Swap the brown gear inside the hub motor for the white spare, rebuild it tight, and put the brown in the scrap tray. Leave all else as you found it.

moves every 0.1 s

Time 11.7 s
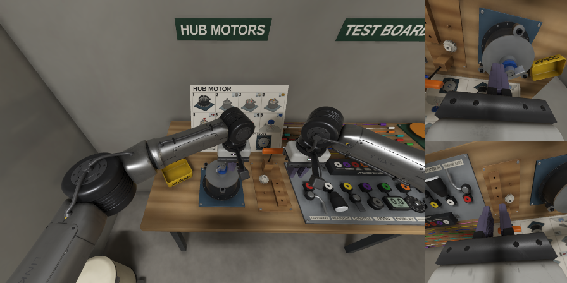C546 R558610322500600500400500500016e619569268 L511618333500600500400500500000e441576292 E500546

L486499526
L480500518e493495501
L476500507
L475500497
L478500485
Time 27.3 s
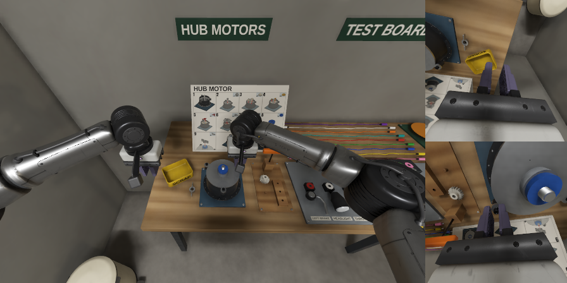C546 R519627343500600500400500500014e581578290 L448610322500600500400500500018e383573273 E500546

R499498493
R498497499
hold
hold
hold
hold
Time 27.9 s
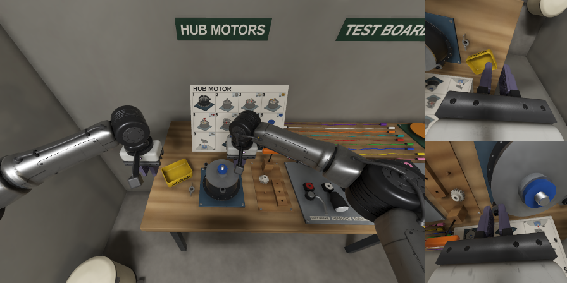C546 R518626342500600500400500500013e581577289 L448610322500600500400500500018e382573273 E500546

hold
R500500500500500500487 L500500500500500500530
hold
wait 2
R500500500
hold
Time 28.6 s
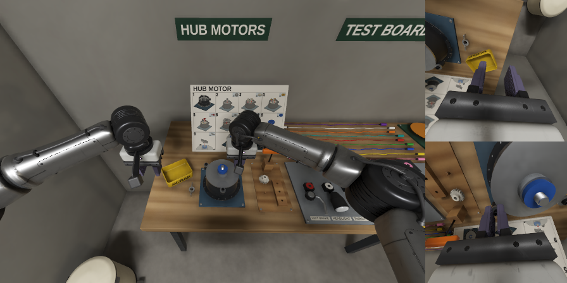C546 R518626342500600500400500500009e581577289 L448610322500600500400500500042e383573273 E500546

hold
hold
R500499500
R500497500
R500497500500490500500
R500498500500473500500
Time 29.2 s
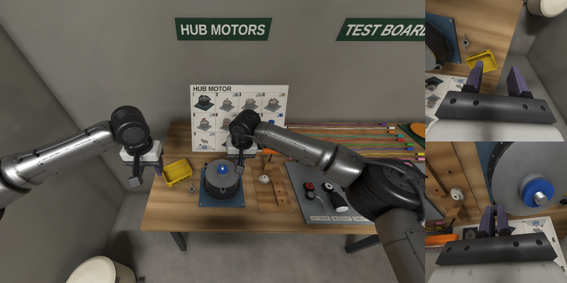C546 R518626342500600500400500494009e581577289 L448610322500600500400500500048e382573273 E500546

R500499500500461500500 L506500501
R500499500500457500500 L516501503
R501494500500467500500 L529502506
R503484500500485500500 L541502508e532498520
R508481499500499500500 L548502509e538497521
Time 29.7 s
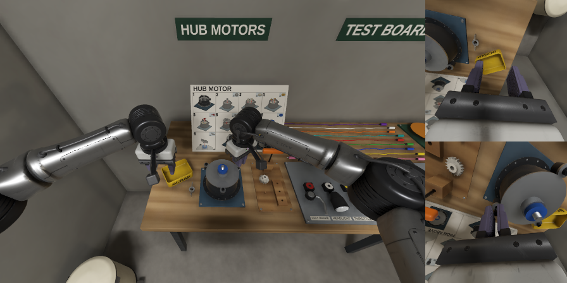C546 R519622342500600500421500439009e581575289 L459611324500600500400500500048e392573279 E500546

R515485497500507500500 L549503510e542499521
R524497495499512500500 L549503509e543500517
R532509494499515500500 L550502509e544500515
R536519493500517500500 L550503509e546500513
R537524493500518500500 L550504509e547500510
